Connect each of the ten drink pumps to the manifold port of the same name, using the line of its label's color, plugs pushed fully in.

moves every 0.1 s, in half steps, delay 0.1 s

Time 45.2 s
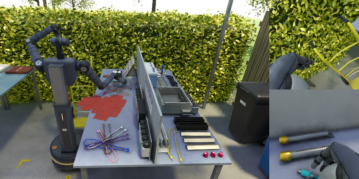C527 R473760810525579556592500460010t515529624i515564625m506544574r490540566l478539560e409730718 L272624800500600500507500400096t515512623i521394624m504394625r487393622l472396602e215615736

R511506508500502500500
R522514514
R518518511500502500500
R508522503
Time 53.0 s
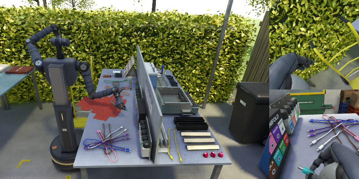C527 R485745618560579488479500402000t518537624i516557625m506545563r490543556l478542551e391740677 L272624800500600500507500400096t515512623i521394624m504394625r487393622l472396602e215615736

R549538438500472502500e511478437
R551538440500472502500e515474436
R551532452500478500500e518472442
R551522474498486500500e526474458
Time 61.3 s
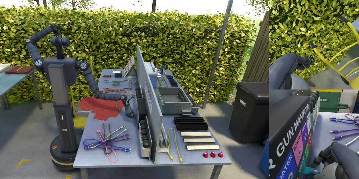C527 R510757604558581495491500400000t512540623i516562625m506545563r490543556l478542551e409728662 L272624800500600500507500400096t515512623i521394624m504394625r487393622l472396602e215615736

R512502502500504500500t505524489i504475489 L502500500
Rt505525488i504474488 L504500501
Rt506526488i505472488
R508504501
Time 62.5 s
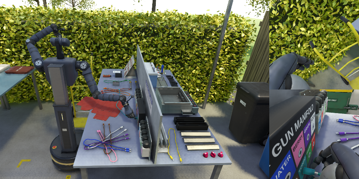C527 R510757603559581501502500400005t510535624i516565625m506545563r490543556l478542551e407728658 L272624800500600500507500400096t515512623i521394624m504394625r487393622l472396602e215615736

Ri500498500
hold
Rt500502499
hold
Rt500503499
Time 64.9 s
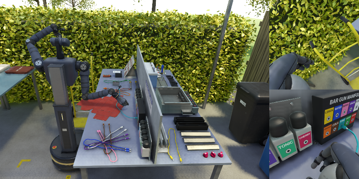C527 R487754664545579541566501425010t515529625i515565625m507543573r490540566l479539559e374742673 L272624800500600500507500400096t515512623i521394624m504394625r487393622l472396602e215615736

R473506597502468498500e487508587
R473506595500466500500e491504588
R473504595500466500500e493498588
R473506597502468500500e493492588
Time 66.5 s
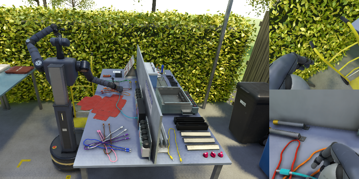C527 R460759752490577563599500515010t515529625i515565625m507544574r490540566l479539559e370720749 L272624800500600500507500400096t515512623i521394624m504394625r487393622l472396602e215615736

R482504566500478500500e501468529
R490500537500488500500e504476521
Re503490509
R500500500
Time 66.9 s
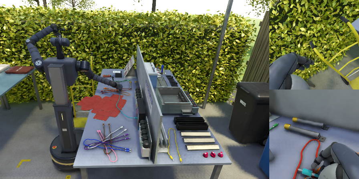C527 R456759764482577562596500528010t515529625i515565625m507544574r490540566l479539559e371713755 L272624800500600500507500400096t515512623i521394624m504394625r487393622l472396602e215615736

hold
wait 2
R502500500
hold
hold
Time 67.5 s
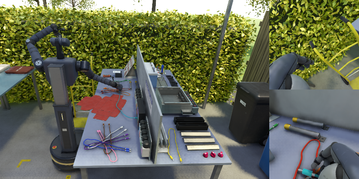C527 R456759764482577562596500528010t515529625i515565625m507544574r490540566l479539559e371713755 L272624800500600500507500400096t515512623i521394624m504394625r487393622l472396602e215615736

R500500500
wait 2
R505506509494502501500
R509512516490506500500
R508518514492504501500
R505522507496502501500
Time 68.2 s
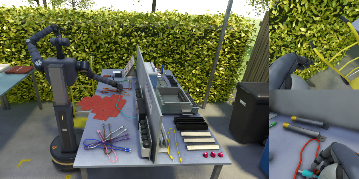C527 R458761766483579559597501526010t515529625i515565625m507544574r490540566l479539559e370712756 L272624800500600500507500400096t515512623i521394624m504394625r487393622l472396602e215615736

R502522502
R500520500
R500514498
R500504498
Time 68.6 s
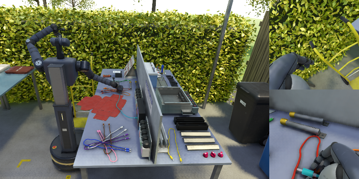C527 R458765767483580558597502525010t515529625i515565625m507544574r490540566l479539559e370713755 L272624800500600500507500400096t515512623i521394624m504394625r487393622l472396602e215615736

hold
Ri500501500
hold
Rt500505500i500496500
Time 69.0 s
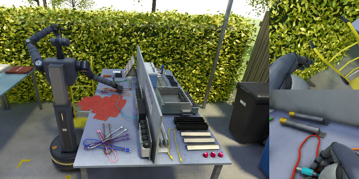C527 R458766767483580558597502525010t515529625i515564625m507544574r490540566l479539559e370714755 L272624800500600500507500400096t515512623i521394624m504394625r487393622l472396602e215615736

Rt500506499
Rt500506500i500495500
Rt500505500i501494500
Rt500499500i501494500
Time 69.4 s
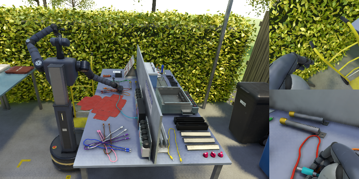C527 R458766767483580558597502525004t515534624i515562626m507544574r490540566l479539559e370714755 L272624800500600500507500400096t515512623i521394624m504394625r487393622l472396602e215615736

Rt500502499i501497499
Rt501517494i502484494m500500498r500500498l500500499
Rt503530488i505473487m500500497r500500497l500500497
Rt504537482i507465481l501500497
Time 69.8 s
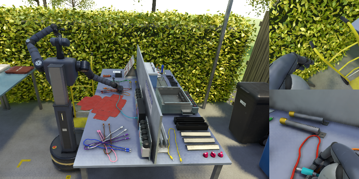C527 R458766766483580558597502525002t515534624i516559626m507544574r490540566l479539559e370714755 L272624800500600500507500400096t515512623i521394624m504394625r487393622l472396602e215615736

Ri507466482m500500497r500500497
Rt503532485i506469484m500500497r500500497l501501497
Rt502524490i504476490m500500497
Rt502517494i503483494m500500497r500500497
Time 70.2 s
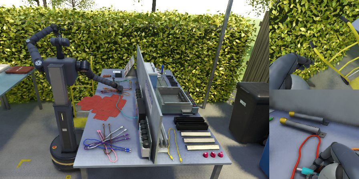C527 R458766767483580558597502525000t515536624i516558625m507544570r490540562l479539556e370714755 L272624800500600500507500400096t515512623i521394624m504394625r487393622l472396602e215615736

Rt502517494m500500497r500501497l500500498
Rm500500497l500500498
Rm500500497r500501497l500500498
R500498500
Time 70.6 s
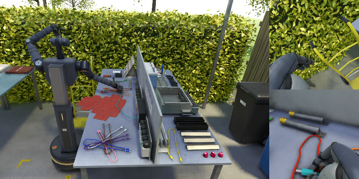C527 R458766767483580558597502525001t514536624i517558626m507544566r490541559l479540553e370714755 L272624800500600500507500400096t515512623i521394624m504394625r487393622l472396602e215615736

R501480496500504498500m500501497r500501498l500501499e498484512
R502462488500512498500e499464528
R504458474500522498500e498452534
R509462461501530496500r499501499l500501499e495458528
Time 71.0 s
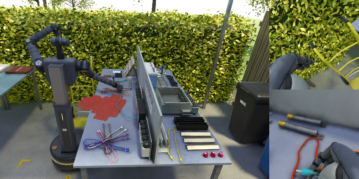C527 R459762765486580558598501521001t514536624i517558626m507545563r490542556l479541552e370710758 L272624800500600500507500400096t515512623i521394624m504394625r487393622l472396602e215615736

R511474449498534498500
R514484442498534500500
R517490438500534500500
R517492438500536500500
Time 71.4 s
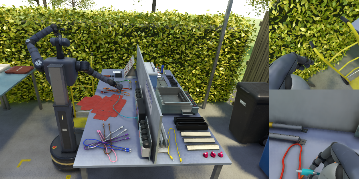C527 R462756755502580559600500496001t513536624i517558626m507545563r490543556l478542551e369703762 L272624800500600500507500400096t515512623i521394624m504394625r487393622l472396602e215615736

R515492438500536500500e512482510
R515492438500534500500e518480511
R517492436500536500500e519482509
R517494438498536500500e521482508
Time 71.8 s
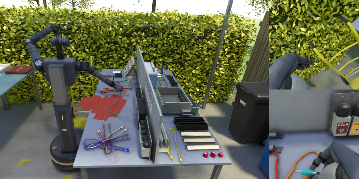C527 R466754741518580557595500470001t513536624i517558626m507545563r490543556l478542551e371700764 L272624800500600500507500400096t515512623i521394624m504394625r487393622l472396602e215615736

R517492438498534500500e525480508
R517492438500534500500e529480507
R517494436500536500500e533480506
R518496434500536500500e540480505
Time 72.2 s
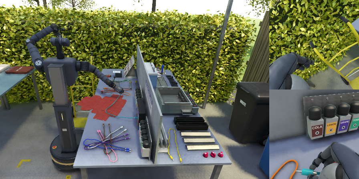C527 R471752726533580550584500445001t513536624i517558626m507545563r490543556l478542551e377696766 L272624800500600500507500400096t515512623i521394624m504394625r487393622l472396602e215615736

R520498432500536500500
R521500428498534500500
R519500426498534500500e546494492
R519502424500536500500e552490491
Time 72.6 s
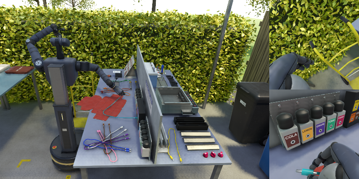C527 R476752711546580539566499425001t513536624i517558626m507545563r490543556l478542551e387692766 L272624800500600500507500400096t515512623i521394624m504394625r487393622l472396602e215615736

R521502425500536500500e561482488
R521502425500536502500
R523502425500534502500
R523502425500534500500
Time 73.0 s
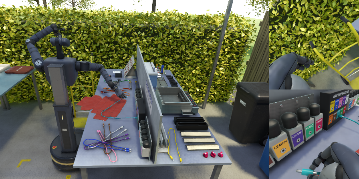C527 R481752693554580525543500410001t513536624i517558626m507545563r490543556l478542551e400689764 L272624800500600500507500400096t515512623i521394624m504394625r487393622l472396602e215615736

R527500428500534500500
R531498428498534500500
R536498431498532498500
R541498438500526498500t505518494
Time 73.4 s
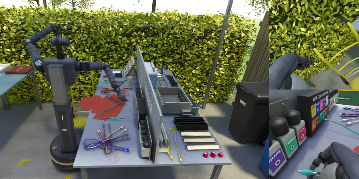C527 R486752678559580513521500402001t513536624i517558626m507545563r490543556l478542551e417682757 L272624800500600500507500400096t515512623i521394624m504394625r487393622l472396602e215615736

R546500459500518500500
R546502482
R527500497
R508498501500502498500
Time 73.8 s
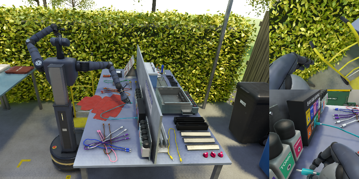C527 R497753667560580502504500400001t514536624i517559626m507545563r490543556l478542551e430675748 L272624800500600500507500400096t515512623i521394624m504394625r487393622l472396602e215615736

hold
R498500500500500500500
R500502500
R510502502499504504500
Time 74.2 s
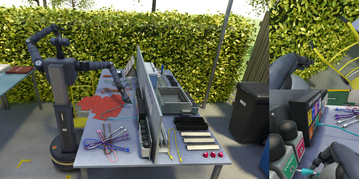C527 R498752667561579502503500400001t514536624i517559626m507545563r490543556l478542551e430675748 L272624800500600500507500400096t515512623i521394624m504394625r487393622l472396602e215615736

R518500503501506506500
R520500501501504504500
R520500501
R512500500
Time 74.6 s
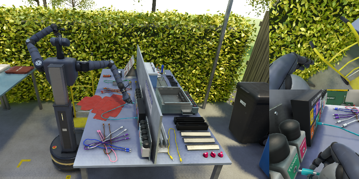C527 R501753667558581500500500400001t514536624i517559626m507545563r490543556l478542551e434669744 L272624800500600500507500400096t515512623i521394624m504394625r487393622l472396602e215615736

hold
R502500502500500500500t504521492i503479491
Rt503519493i502481492r500501500
hold
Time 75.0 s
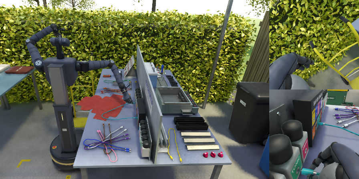C527 R503753667558581500500500400001t514536624i518559626m507545563r490543556l478542551e435668743 L272624800500600500507500400096t515512623i521394624m504394625r487393622l472396602e215615736

Rt503522492i500477490
Rt504519493i503480492
Rt504517494i503482493
R506500501t505520492i504479491
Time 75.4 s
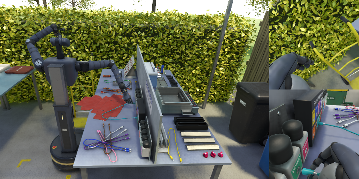C527 R503753667558581500500500400001t513536624i516559626m507545563r490543556l478542551e435668743 L272624800500600500507500400096t515512623i521394624m504394625r487393622l472396602e215615736

R512500500t504517494i503482493
Rt504520492i503479491
R510502504t505523491i502475489
Rt507526489i506472487
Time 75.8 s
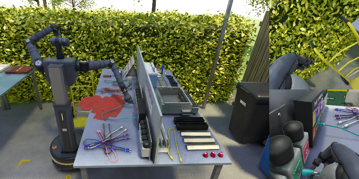C527 R504753667558581500500500400000t512537624i515559626m507545562r490543556l478542551e436668742 L272624800500600500507500400096t515512623i521394624m504394625r487393622l472396602e215615736

Rt508529487i506469485
Rt506524490i505475489
R503508505t502508497i501491497
R501514504500496500500t500499500i500501500
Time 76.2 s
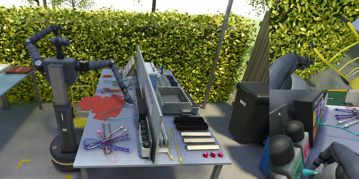C527 R504753667558581499500500400000t512537624i516559626m507545562r490543556l478542551e436668742 L272624800500600500507500400096t515512623i521394624m504394625r487393622l472396602e215615736

Rt500498500i500502500
R504506503t500497500i500502500
hold
Rt501498500m500500502r500499502l500499501
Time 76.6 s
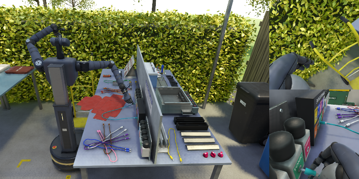C527 R504755668558581501502500400003t512535624i516561626m507545562r490543556l478542551e436670743 L272624800500600500507500400096t515512623i521394624m504394625r487393622l472396602e215615736

Rt502499500i500500499m500499505r500498504l500499503
Rm500497506r500496505l501498506
Rt503504501i501494500m499499510r500498509l501498508
Ri500496500r500499507
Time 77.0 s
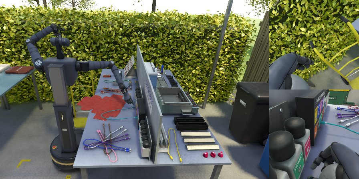C527 R504755668558581501501500400004t513533624i516562625m507544567r490541559l478540554e436670743 L272624800500600500507500400096t515512623i521394624m504394625r487393622l472396602e215615736

Rt501504500i500495500
Rt500506500i500494500
Rt500506499
Rt500505500i501494500
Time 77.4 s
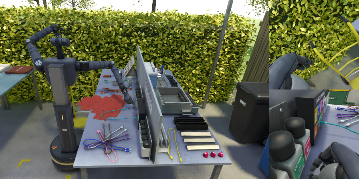C527 R504755667558581500501500400000t515538625i516557626m506544574r490540566l479539560e436670743 L272624800500600500507500400096t515512623i521394624m504394625r487393622l472396602e215615736

Rt501505498i501493498
Rt502515494i503483493m500500498r500501498l500501498
Rt502520492i504480491m500500497r500500497l501500497
R502498502500508500500t500505499i500499500r500500497l501500497
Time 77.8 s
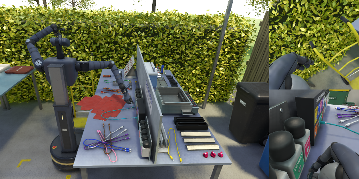C527 R504755667558581500501500400000t515540625i517551625m506544574r490540566l479539560e436670743 L272624800500600500507500400096t515512623i521394624m504394625r487393622l472396602e215615736

R503496505500516500500t500503499i500502500m500500497r500500497l500500498
R509496506502520500500t501506498i501497499l500501499
R515498507500520500500t501506498l500501499
R517502507500518500500t501504499i501499500
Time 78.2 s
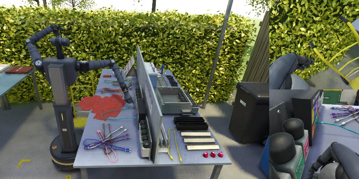C527 R505754668558581495491500400000t514540625i517551625m506544570r490540562l479539556e438664740 L272624800500600500507500400096t515512623i521394624m504394625r487393622l472396602e215615736

R515502507500514498500t501503499m500500501r500500501l500500501
R513502506500508498500t500505498i500498499m500500502r500500502l500499502
R509500508500502500500t500506498i500496498m500500501r500500501l500500501
Rm500500499r500501499l501500499
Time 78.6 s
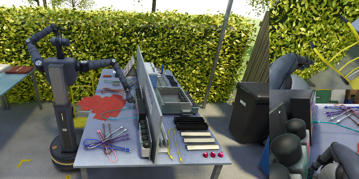C527 R509754669558581489481500402000t515541624i518552626m506544571r490540563l478540557e441661736 L272624800500600500507500400096t515512623i521394624m504394625r487393622l472396602e215615736

R502500500m500500498r500501498
Ri501496499m500500498
R500500500r500500499l500500499
Rt501504499i501496499r500500499
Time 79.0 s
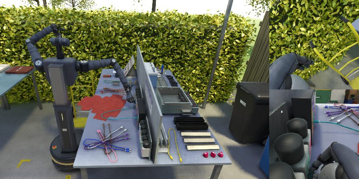C527 R509754670557581489481500402000t514542624i517553626m506544569r490541562l479540556e441661736 L272624800500600500507500400096t515512623i521394624m504394625r487393622l472396602e215615736

R494500497500494500500t501500499i500500499m500500501r500500501l500500501
R489500494500486500500t501492500i499507500m500500503r500500502
R484498489500482500500t501488500i499511500m500500505r500498503l500499504
R480498488500480500500i498510500r500499503l500499503
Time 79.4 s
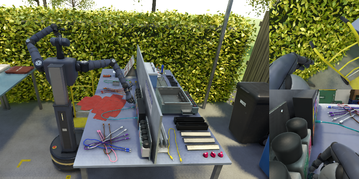C527 R508755669558581492486500401000t514540624i517554625m506544570r490541562l479540556e440662737 L272624800500600500507500400096t515512623i521394624m504394625r487393622l472396602e215615736

R482498489500480500500r500500502l500500502
R487498492500484500500t500498500r500500502l500500501
R493498495500492500500r500500501
Rt500501500r500500501
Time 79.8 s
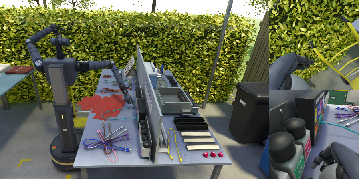C527 R504754668558581500500500400008t515530624i516563625m506544574r490540565l478539559e436669742 L272624800500600500507500400096t515512623i521394624m504394625r487393622l472396602e215615736

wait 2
Rt500503500i500497500
hold
Rt500503500
Rt500503500i500497500
